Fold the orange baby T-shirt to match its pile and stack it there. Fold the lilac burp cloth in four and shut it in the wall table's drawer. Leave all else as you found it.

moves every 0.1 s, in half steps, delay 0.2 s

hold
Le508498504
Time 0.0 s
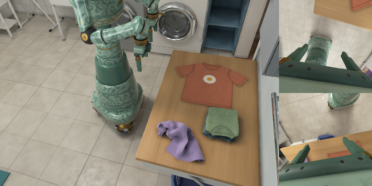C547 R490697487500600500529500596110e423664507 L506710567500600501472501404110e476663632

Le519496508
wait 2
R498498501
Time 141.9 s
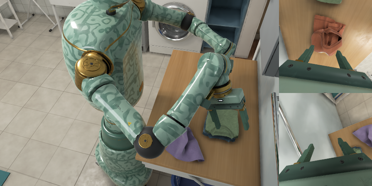C547 R562661358533585458424550541080e495648340 L585719474505598518404500528073e550667527

L489520463512502496500
L490522465510502497500
L490522467510500497500
L490524470509500495500
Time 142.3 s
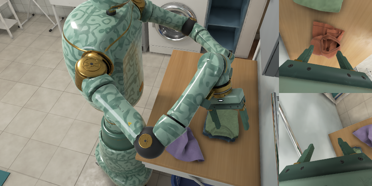C547 R562661358533585458424550541080e495648339 L583723466508596526404500529076e551668516

L488524469508500497500
L491524472
L492526473503500498500
L494526479503500498500
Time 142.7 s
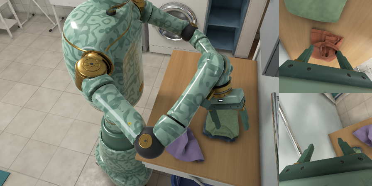C547 R562661358533585458424550541080e495648340 L581728459509594533404500528076e549670507

L495524484504500499500
L495524491
L498522497
L499522498
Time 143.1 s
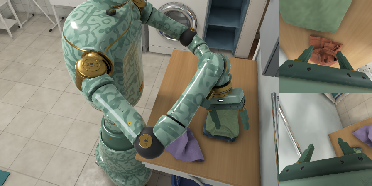C547 R562661358533585458424550541080e495648340 L580733455510593535404500528076e547672501

L500520500497502500500
L500520500496502501500
L498518501496500501500
L498512501
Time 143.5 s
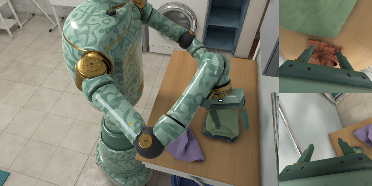C547 R562661358533585458424550541080e495648340 L580738455510593535404500529076e546674501

hold
hold
hold
L498484501496500501495
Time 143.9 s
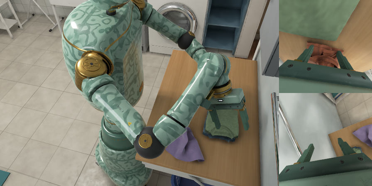C547 R562661358533585458424550541080e495648340 L580740455510594533404500528076e545675501

L498472501491500502488
L500464503488500501500
L498464504487500503490
L496464508484500505500
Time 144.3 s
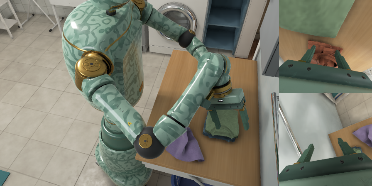C547 R562661358533585458424550541080e495648340 L580736455509596528404501528064e547674505

L494466512482500506490
L495470526481500508500
L497474538479500509490
L497482548481500508500
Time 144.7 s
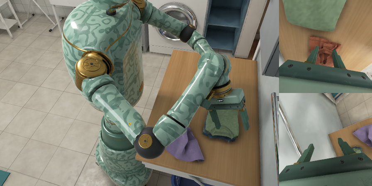C547 R562661358533585458424550541080e495648340 L579729458506599516404501529044e548672516

L500488548479498506493
L502500542482498506500
L503512533484500505495
L501520524488500504500
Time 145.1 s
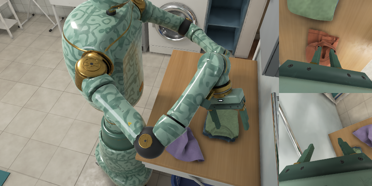C547 R562661358533585458424550541080e495648340 L579726468501600501404501528027e546673531

L502520522490500503500
L501512512494500502500
hold
L500500500
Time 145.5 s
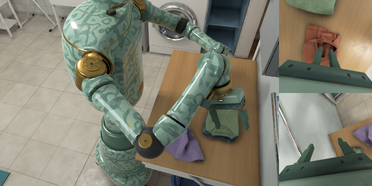C547 R562661358533585458424550541080e495648340 L580730472499600494404500528022e543675537

hold
L498500501
L497506500498500501500
L496514498
L498522497497500500500
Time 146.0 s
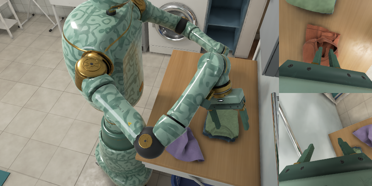C547 R562661358533585458424550541080e495648340 L580730472498600493404500528022e543676537

L498528497497500500500
L496528498496500501500
L496526498
L496524498498500501500
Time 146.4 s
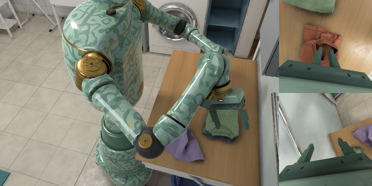C547 R562661358533585458424550541080e495648340 L579735471498600492404500528022e541678536

L499520498498500501500
hold
hold
hold
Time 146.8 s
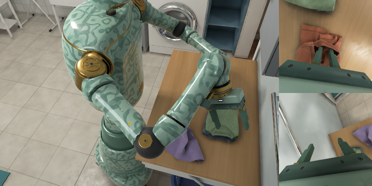C547 R562661358533585458424550541080e495648340 L579740471497599490404500528022e540680536

L498500501500500500509
L499500498500500500519
hold
L500498497499500498509
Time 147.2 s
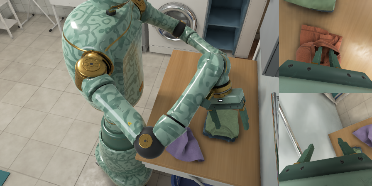C547 R562661358533585458424550541080e495648340 L579740471497599490404500528041e540680536

hold
L499498498500500500510
hold
L499500498500500500509
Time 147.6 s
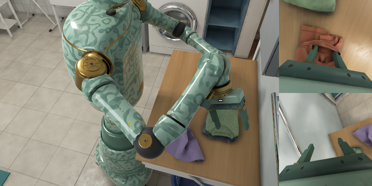C547 R562661358533585458424550541080e495648340 L579740470497599489404500528060e540680536

hold
L499500498500500500510
L500498497
hold
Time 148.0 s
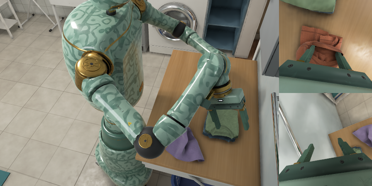C547 R562661358533585458424550541080e495648340 L579740470497599489404500528079e540680535

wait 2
L500500497
L501500492
L500498487
L501498484
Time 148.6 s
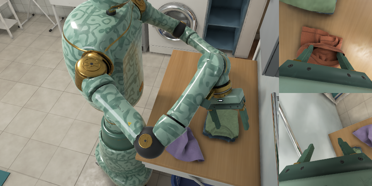C547 R562661358533585458424550541080e495648340 L579740469497599490404500528079e540680534

L502498483
L501498482
L502498480502502499500
L501500479
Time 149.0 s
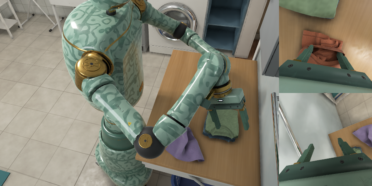C547 R562661358533585458424550541080e495648340 L580740466497599490404500528079e541681531

L501500479
L502500480
L502498483
L502498486
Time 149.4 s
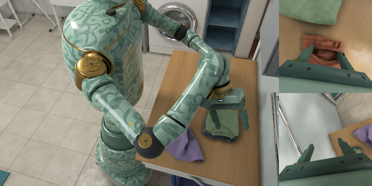C547 R562661358533585458424550541080e495648340 L580740462497599490404500529079e542681526

L502498486
L501498489
L499498493
hold
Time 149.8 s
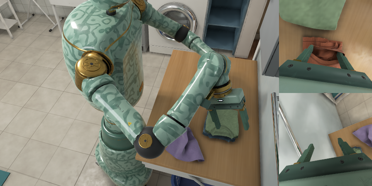C547 R562661358533585458424550541080e495648340 L581740459497599490404500529079e543680524

hold
L500500500
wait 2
L500498497502500499500
L504500495504500499500
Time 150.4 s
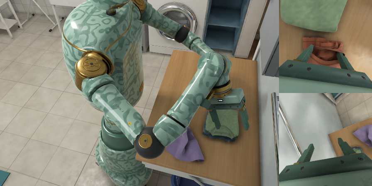C547 R562661358533585458424550541080e495648340 L581740458497599490404500529079e543680523

L505500491506498498500
L505500491506498498500
L507498492506500498500
L505498494506500498500
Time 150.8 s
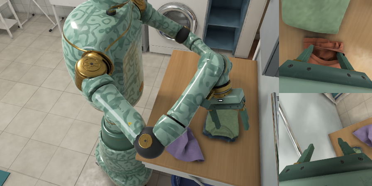C547 R562661358533585458424550541080e495648340 L582740456498600494404500528079e544680520

hold
hold
hold
hold
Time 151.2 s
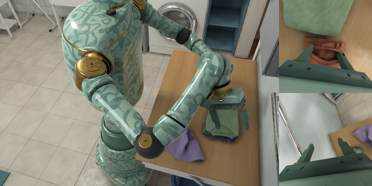C547 R562661358533585458424550541080e495648340 L583740455499600496404500528079e544679518

L499502498
L499506498
L500510500502500499500
L498510501
L498510501503500500500
L500510500
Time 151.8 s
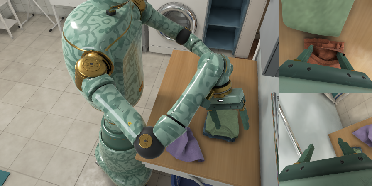C547 R562661358533585458424550541080e495648340 L583742455499600497404500528079e544680517

L500510500502500499500
L500510500503500498500
L497510500
L499510498
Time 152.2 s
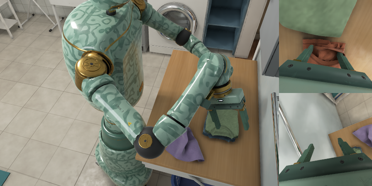C547 R562661358533585458424550541080e495648340 L583744455500600499404500528079e543680515

L500508500
L500506500
hold
hold
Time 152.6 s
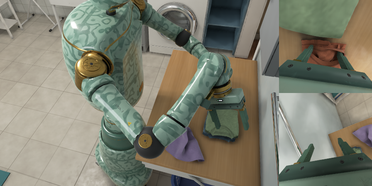C547 R562661358533585458424550541080e495648340 L583745455500600500404500528079e543681515

L498502501500500497500
L498500501
L500498500
L500496500500500500490
L498494501
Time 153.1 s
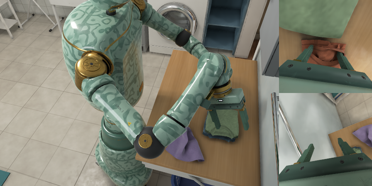C547 R562661358533585458424550541080e495648340 L583745455500600500404500528078e543681515

L500492503499500498490
L501492502499500498490
L500492500500500500490
L500492500500500500490
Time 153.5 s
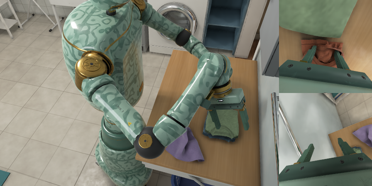C547 R562661358533585458424550541080e495648340 L583744455500600500404500528059e543680516

L498494501500500500503
L500496503
hold
hold
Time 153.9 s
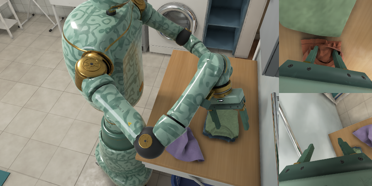C547 R562661358533585458424550541080e495648340 L583743455500600500404500528052e544680516

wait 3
L500488500
L500476500
L500466500
L498462501
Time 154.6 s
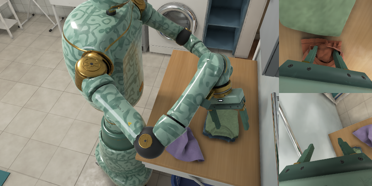C547 R562661358533585458424550541080e495648340 L583741456500600500404500528052e544679516

L498458501
L498460501
L500464500e504490502
L500472500
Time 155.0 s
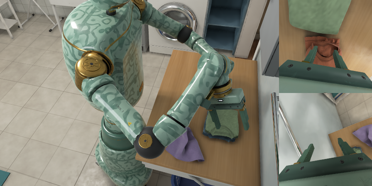C547 R562661358533585458424550541080e495648340 L583733456501600500404501528052e546676518

L498484501
hold
hold
hold
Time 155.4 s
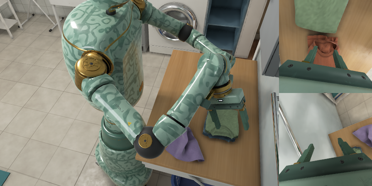C547 R562661358533585458424550541080e495648340 L583728456501600500404500528052e547675518

L501494504498494501500
L500490510497488502500
L501488514495484504500
L501488514495482504503
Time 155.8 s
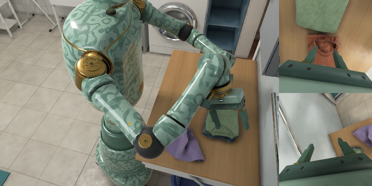C547 R562661358533585458424550541080e495648340 L583727457500600499403500524052e547674520

L501488514495482504500
L503488513495482504500
L502488516495480504500
L502488519495478504500
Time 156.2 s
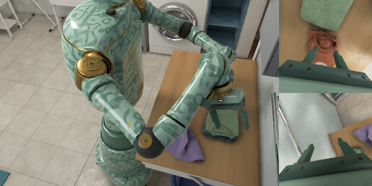C547 R562661358533585458424550541080e495648340 L583725460497600495401498512055e547674524

L502488519494478505500
L502488519494478505500
L502488519494476505500
L503488520494474505503
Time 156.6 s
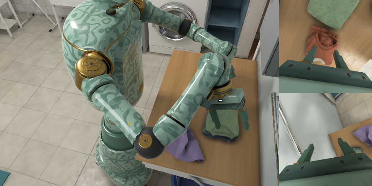C547 R562661358533585458424550541080e495648340 L584723463496599491400495496055e547673529

L502488522494474505500
L501488524494472505500
L504490525492470506500
L504492525492468506500
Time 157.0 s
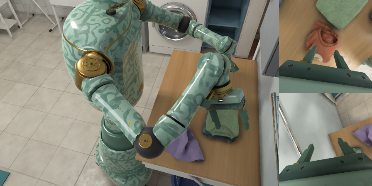C547 R562661358533585458424550541080e495648340 L584720468495599485403491477058e546672535

L502492526492468506500
L501494527492468506503
L502496529492468509500
L504498528490468510500
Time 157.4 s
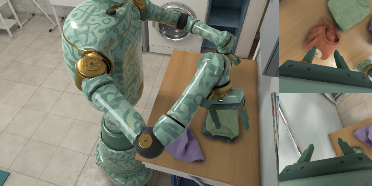C547 R562661358533585458424550541080e495648340 L585719473495597478412485455061e544671542

L505500529489470511500
L504500528485472514500
L502500529487472515500
L501502527487472515503
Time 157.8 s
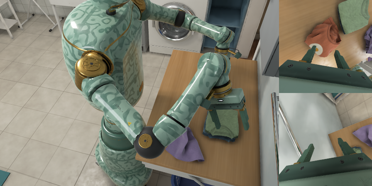C547 R562661358533585458424550541080e495648340 L586719479493595468425474439061e540671549

L502504526487474515500
L502506526487474515500
L502506526488474514500
L501506524487476513500
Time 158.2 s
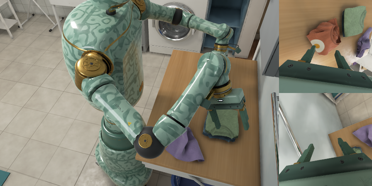C547 R562661358533585458424550541080e495648340 L587720485490590458443460429064e537671554

L502506526487476513500
L503506523489478511503
L502508522491478512500
L500508520491480512500
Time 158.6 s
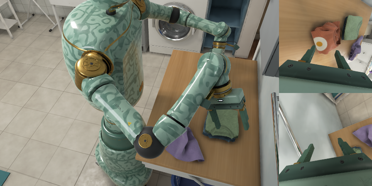C547 R562661358533585458424550541080e495648340 L587721490490585448460449424067e533671559

L499510518490482510500
L502510519490482510500
L501508517492482509500
L499508516493484508503
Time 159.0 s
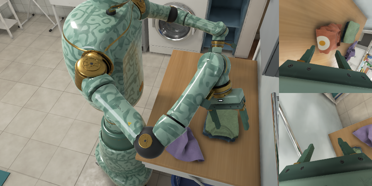C547 R562661358533585458424550541080e495648340 L588723494491580441475441423067e530672562

L499508516493486508500
L501508514492486509500
L501508514493486508500
L500508513495488506500
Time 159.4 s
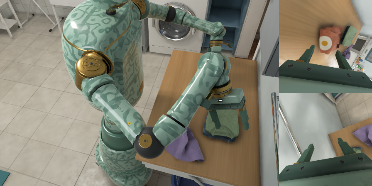C547 R562661358533585458424550541080e495648340 L588725497493576436488435425070e527672564

L499506508495492504500
hold
hold
hold
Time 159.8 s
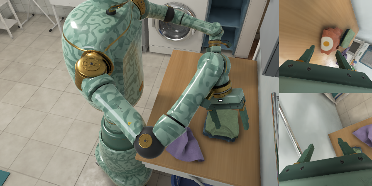C547 R562661358533585458424550541080e495648340 L588726499495574433494433426070e526673565

L498500494507500499497
L497500487514498499500
L497500480520496500500
L497500477523496497493
